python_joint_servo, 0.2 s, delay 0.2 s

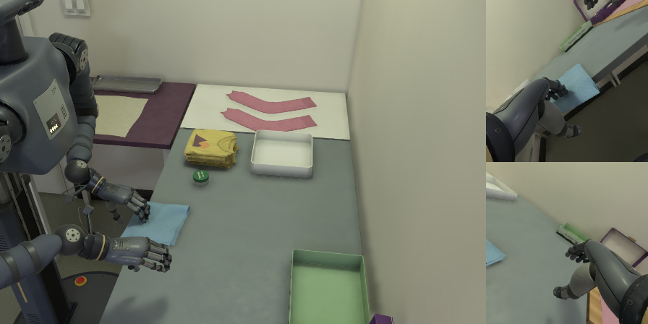R joints -11 65 -33 135 -12 -40 75, 400 -207 107, 33 21 -92, 91 17 37, 72, tips 15 3 124, 21 90 125, 4 90 125, -13 91 122, -27 91 109. L joints -14 31 -71 121 -59 -68 79, 256 45 -1, 35 -5 -93, -92 14 -36, 78, tips 15 -1 124, 21 -93 125, 4 -94 125, -13 -93 121, -28 -94 108. Torso joints 762. Base. Camera 718 -981 1042, -9 79 -60, 99 12 1
right.servo_j([-0.195, 1.135, -0.580, 2.355, -0.216, -0.696, 1.309])
right.gripper.move(0.072)
right.move_thumb(0.015, 0.003, 0.124)
right.move_index(0.021, 0.090, 0.125)
right.move_middle(0.004, 0.090, 0.125)
right.move_ring(-0.013, 0.091, 0.122)
right.move_little(-0.027, 0.091, 0.109)
left.servo_j([-0.240, 0.549, -1.232, 2.117, -1.038, -1.183, 1.371])
left.gripper.move(0.078)
left.move_thumb(0.015, -0.001, 0.124)
left.move_index(0.021, -0.093, 0.125)
left.move_middle(0.004, -0.094, 0.125)
left.move_ring(-0.013, -0.093, 0.121)
left.move_little(-0.028, -0.094, 0.108)
torso.move(0.762)
base.move(0.000, 0.000, 0.000)

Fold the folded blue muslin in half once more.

right.servo_j([-0.194, 1.135, -0.580, 2.355, -0.215, -0.696, 1.308])
right.move_thumb(0.015, 0.004, 0.124)
right.move_ring(-0.012, 0.091, 0.122)
right.move_little(-0.027, 0.093, 0.108)
left.servo_j([-0.249, 0.548, -1.237, 2.117, -1.039, -1.187, 1.370])
left.gripper.move(0.073)
left.move_index(0.022, -0.089, 0.126)
left.move_middle(0.004, -0.088, 0.126)
